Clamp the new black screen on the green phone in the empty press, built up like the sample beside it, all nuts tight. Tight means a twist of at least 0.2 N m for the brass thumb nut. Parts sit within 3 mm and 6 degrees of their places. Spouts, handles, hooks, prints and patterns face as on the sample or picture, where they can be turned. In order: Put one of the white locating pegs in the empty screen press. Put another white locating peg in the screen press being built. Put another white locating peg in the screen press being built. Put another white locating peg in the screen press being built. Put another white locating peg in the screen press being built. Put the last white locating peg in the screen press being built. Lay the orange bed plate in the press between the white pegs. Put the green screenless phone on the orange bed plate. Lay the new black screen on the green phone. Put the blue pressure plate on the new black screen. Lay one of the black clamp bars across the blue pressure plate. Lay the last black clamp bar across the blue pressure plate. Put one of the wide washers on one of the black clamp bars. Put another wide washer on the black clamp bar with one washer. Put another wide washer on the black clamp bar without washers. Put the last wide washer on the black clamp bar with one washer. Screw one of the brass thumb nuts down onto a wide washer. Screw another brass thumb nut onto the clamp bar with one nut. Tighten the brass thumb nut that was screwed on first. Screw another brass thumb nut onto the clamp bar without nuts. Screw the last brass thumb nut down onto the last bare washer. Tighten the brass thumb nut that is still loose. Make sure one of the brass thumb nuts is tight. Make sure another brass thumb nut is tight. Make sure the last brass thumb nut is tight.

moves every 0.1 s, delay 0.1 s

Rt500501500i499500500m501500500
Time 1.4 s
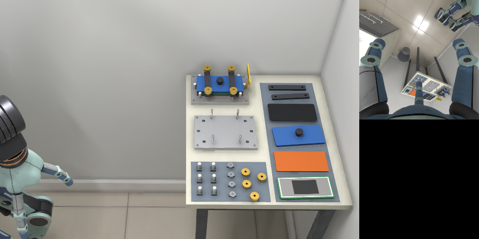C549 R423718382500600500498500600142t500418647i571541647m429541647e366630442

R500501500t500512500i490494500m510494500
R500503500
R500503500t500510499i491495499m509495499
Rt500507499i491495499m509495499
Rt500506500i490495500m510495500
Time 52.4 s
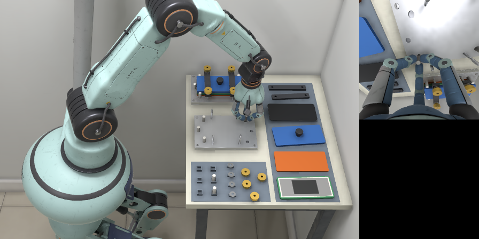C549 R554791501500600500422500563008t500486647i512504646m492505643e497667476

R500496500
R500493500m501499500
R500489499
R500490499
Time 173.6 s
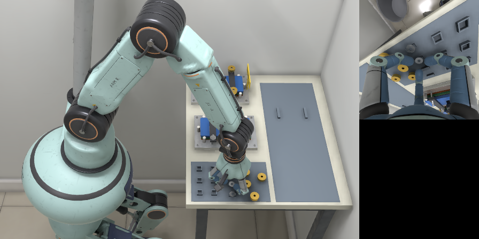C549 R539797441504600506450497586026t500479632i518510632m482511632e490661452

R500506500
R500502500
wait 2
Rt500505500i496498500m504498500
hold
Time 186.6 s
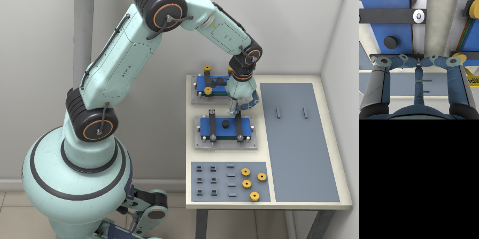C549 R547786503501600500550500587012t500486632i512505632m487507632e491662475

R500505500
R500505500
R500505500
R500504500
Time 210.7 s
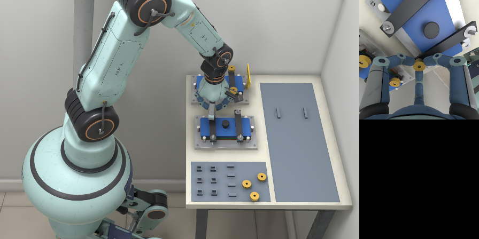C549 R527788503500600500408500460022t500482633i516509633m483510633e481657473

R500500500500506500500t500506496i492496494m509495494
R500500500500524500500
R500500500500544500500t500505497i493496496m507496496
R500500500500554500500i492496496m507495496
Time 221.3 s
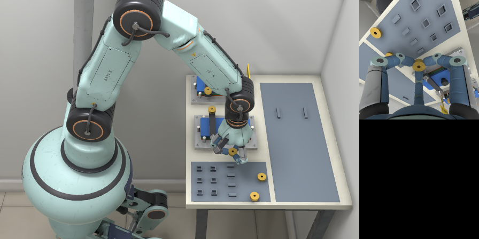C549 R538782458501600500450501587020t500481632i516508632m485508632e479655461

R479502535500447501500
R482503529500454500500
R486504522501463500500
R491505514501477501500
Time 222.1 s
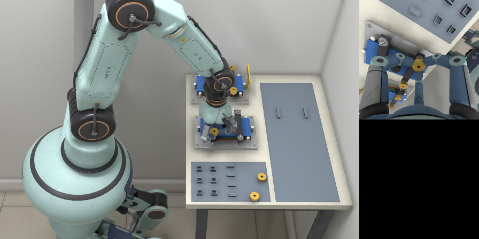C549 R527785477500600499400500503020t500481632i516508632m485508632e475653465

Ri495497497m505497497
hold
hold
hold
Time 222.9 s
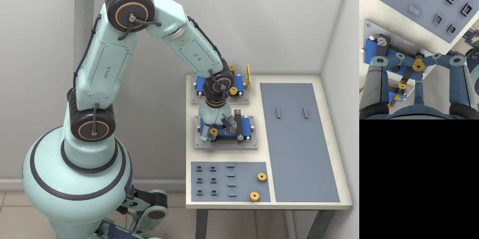C549 R526785477500600500400500503021t500480632i516508632m485508632e474653464

R500505500500494500500
R500505500500494500500
R500505500500496500500
R500505500
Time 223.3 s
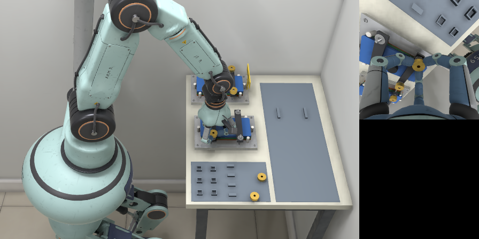C549 R526787477500600500400500496021t500480632i516508632m485508632e476654465

R500504500
R500502500
Rt500504498
Ri494497496m506496496
Rt500505497i493496495
R500501500500512500500i492496495m507496495
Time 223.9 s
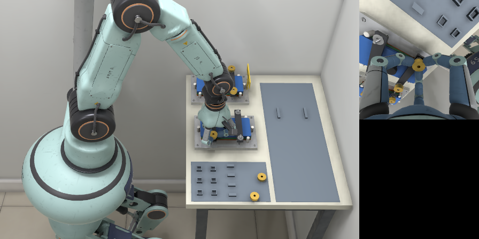C549 R526788477500600500400500494020t500481632i516508632m485508632e477654465

R500501500500534500500t500504498i494497497m506497497
R500500500500550500500
R500500499500556500500t500505498i493497496m506496496
R500501499500556500500t500506497i492496495m508495495
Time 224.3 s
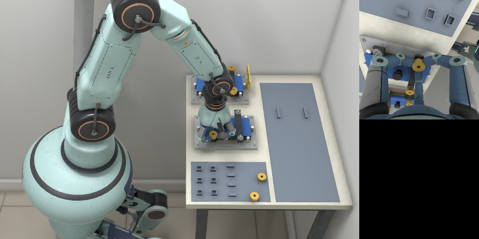C549 R526789477500600500404500527020t500481632i516508632m485508632e477654465

R500501499500557500500i491495495m509494494
R500501499500557500500t500506496i491495494
R500501499500556500500t500506497
R499500499500555500500m510495494
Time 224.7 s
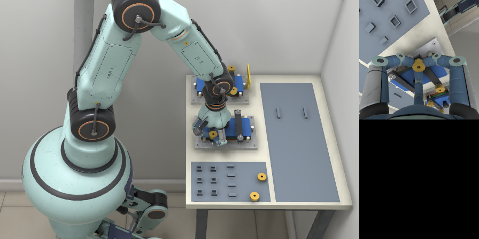C549 R527789477501600500467500594020t500481631i516508631m485508632e478654465

R499500499500556500500
R499500499500555500500
R499500499501556500500
R499500500501557500500
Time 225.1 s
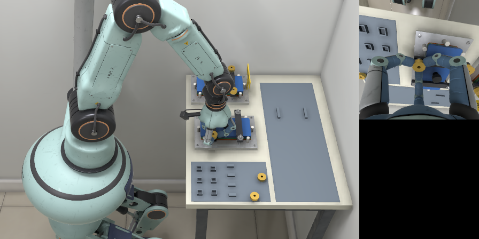C549 R527789477501600499547500588020t500482631i516508631m485508632e478654465

R499500500500556500500
R499500500500556500500
R499500500500556500500
R499500500500555500500
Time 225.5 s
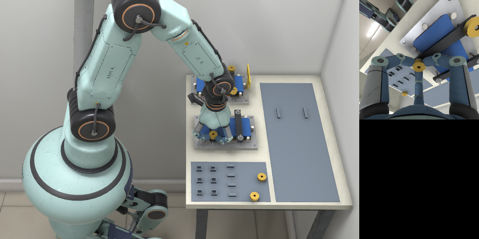C549 R527789477500600500598500522020t500482631i516508631m485508632e478654465

R499500501501555500500
R499500501501555500500
R499500501500556500500
R500500501500556500500
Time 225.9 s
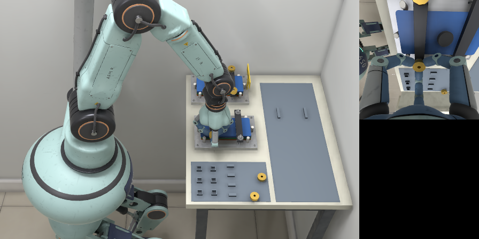C549 R526789477500600500587500451019t500482631i516508631m485508632e478654465

R500500501500557500500
R500500501500556500500
R500500501500555500500
R501500501500556499500
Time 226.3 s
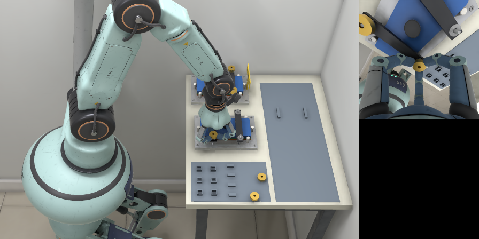C549 R526789477500600500522500402019t500482631i516508631m485508632e478654465

R501500501500556499500
R501500500500556500500
R501500500500556500500
R501500500500544500500
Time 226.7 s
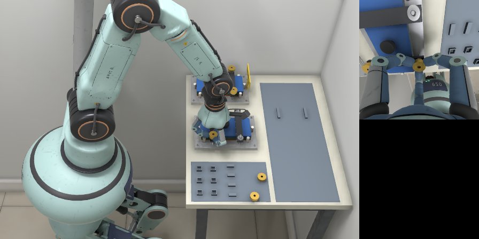C549 R526789477500600500434500425019t500482631i516508631m485508632e478654465

R501500500500521500500
hold
hold
Rt500504498i493496496m507495495
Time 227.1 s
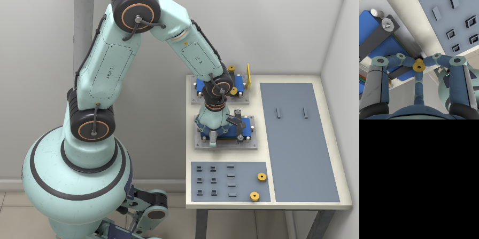C549 R526789477500600500410500457019t500482631i516508631m485508632e478654465

Rt500501500i497498499m503498499
R501500499500498500500t500499500i501500500m499500500
R501500499500494500500t500497500i503501500m498502500
R501500500500475500500i503501500m498501500
R500500500500455500500t500498500
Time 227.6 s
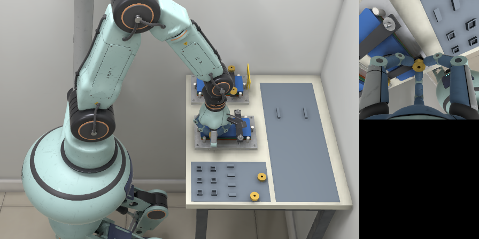C549 R526789477501600500413501450024t500479632i518509632m483509632e477654465

R500499500500445500500
R500499500500445500500i500501500m498501500
R500499500499444500500
R500499500499445500500i500501500m499501500
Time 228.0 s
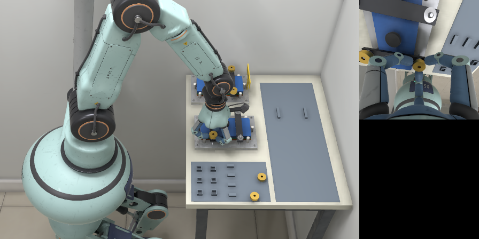C549 R526788477500600500476500403027t500478632i519510632m481510633e477654465

R500499500500444500500t500500501
R500499500500444500500m500501500
R500499500500445500500i500501500
R500500500500444501500
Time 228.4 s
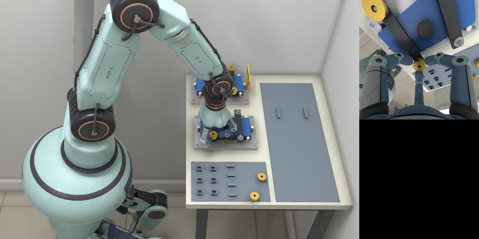C549 R526788477501600500548500412028t500478633i519510632m481511633e477654465

R500500500500444500500
R500500500500444500500
R500500500500444500500
R500500500500444500500
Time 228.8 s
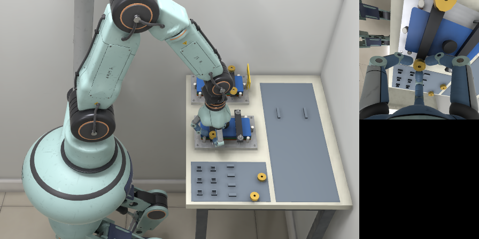C549 R526788477500600500597500477029t500478633i519511632m481511633e477654465

R500500500499444500500
R500500500499445500500
R500500500500444500500
R500500500500444500500
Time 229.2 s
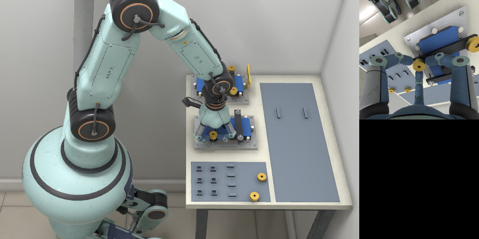C549 R526788477500600500576500565029t500478633i519511632m481511633e477654465

R500500500500443500500
R500500500500444500500
R500500500499444500500
R500500500499444500500
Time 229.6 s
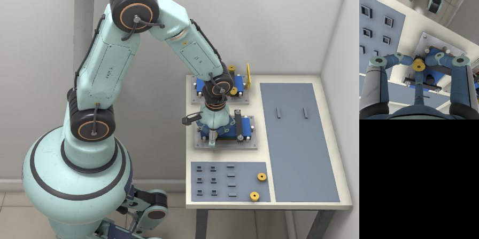C549 R526788477500600500501500600029t500478633i519511632m481511633e477654465

R500500500500444500500
R501500500500445500500
R500500500500445500500
R500500500500444500500
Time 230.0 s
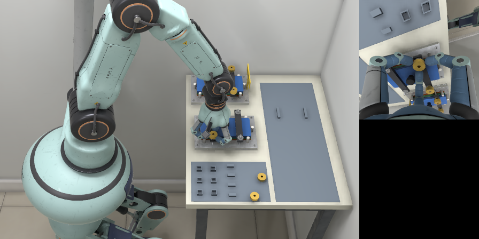C549 R526788477500600500426500567029t500478633i519511632m481511633e477654465

R500500500500444500500
R500500500499448500500
R500500500500468500500
R500500500500489500500
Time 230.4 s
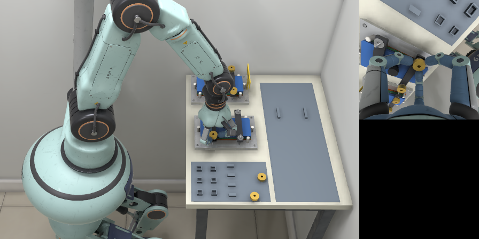C549 R526788477500600500400500502029t500478633i519511632m481511633e477654465

hold
hold
Rt500505500i496498501m504497500
R500500500500501500500
Rt500505500i496497500m504497500
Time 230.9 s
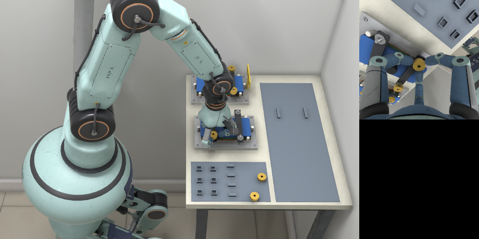C549 R526788477500600500400500492027t500479633i519511632m481511633e477654465

R500500500500501500500t500499500i500500499m505497500
R500500500500502500500t500502498i496497497m504498497
R500500500500506500500t500505496i491495494m507496494
R500500500500524500500t500506496m507496494
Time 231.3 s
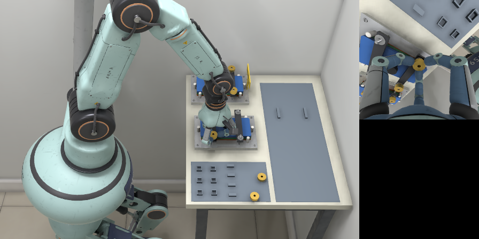C549 R526788477500600500400500494022t500481633i517510633m485509633e477654465

R500500500500544500500
R500500500500554500500
R500499500500556500500t500506497i491495495m508495495
R500499500500555500500t500507496i490495494m509494494
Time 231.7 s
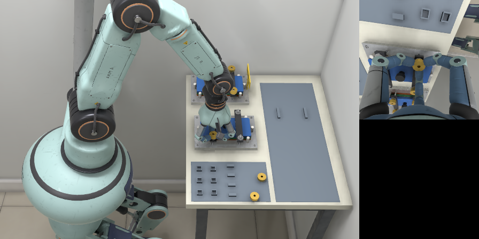C549 R526788477500600500408500539020t500482632i516509632m485509632e477654465

R500500500500556500500
R500499499500557500500
R500499499500555500500i490495494
R500499500500555499500
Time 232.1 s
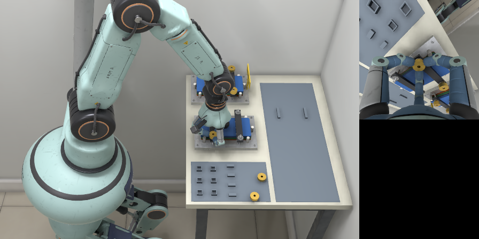C549 R526788477500600500468500595020t500482632i516509632m485509632e477654465

R500499500500556499500
R500499500501556500500
R500499500501556500500
R500499500500556500500
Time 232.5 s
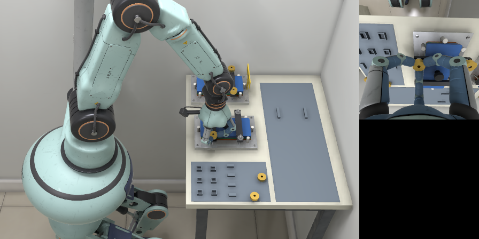C549 R526788477501600500548500588020t500482632i516509632m485509632e477654465

R499499500500556500500
R499499500500556500500m509493493
R499499500500555500500
R500499500500556500500
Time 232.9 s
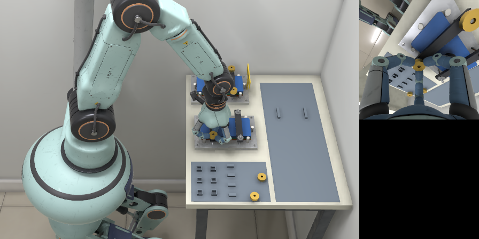C549 R527788477500600500599500512020t500482632i516509632m485509632e477654465

R499499500500557500500
R499499500500556499500
R499499500500556499500
R499499500501556500500
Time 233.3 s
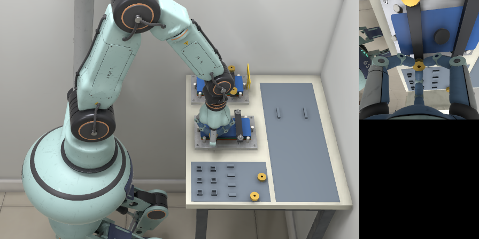C549 R527788477500600500575500434020t500482632i516509632m485509632e477654465

R500499500501555500500
R500499500500556500500
R500499500500556500500
R500499500500556500500
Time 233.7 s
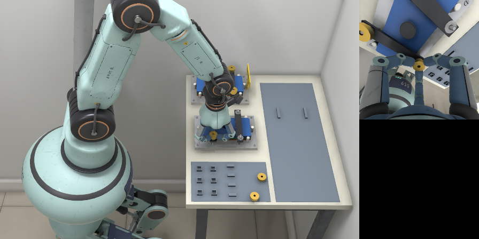C549 R526788477500600500501500400020t500482632i516509632m485508632e477654465

R500499501500556500500
R500499501500556500500
R500499500500552500500
R500499500500533500500
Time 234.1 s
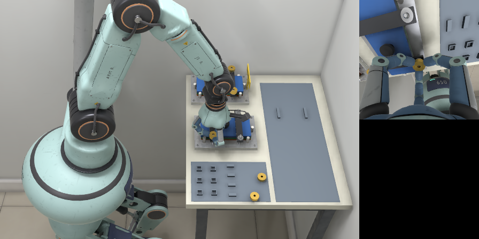C549 R526788477500600500426500433020t500482632i516509632m485508632e477654465

hold
Rt500506497i492495495m508494494
Rt500504498i493496496m506495495
hold
hold
